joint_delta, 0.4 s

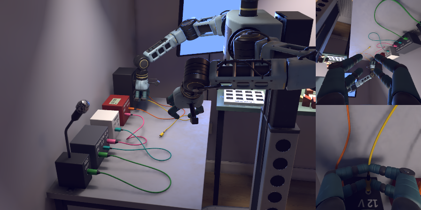R joints 75 50 -105 79 85 -62 -56, 503 -315 38, 0 0 -100, 4 100 0, 0, tips 19 -5 108, 19 7 108, -19 10 108, -19 -11 108. L joints 83 128 -86 136 132 -72 -166, 270 314 294, 17 -65 -74, 97 25 0, 25, tips 19 21 131, 19 -20 131, -19 -20 131, -19 21 131. Torso joints 753. Base. Camera 240 1222 717, 11 -91 -41, -99 -11 -2

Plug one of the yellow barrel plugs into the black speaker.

R499492502488500501497500t500505497i500490493m500491494r500510493 L499497500498500501501501i500500500r500501500 B500500500
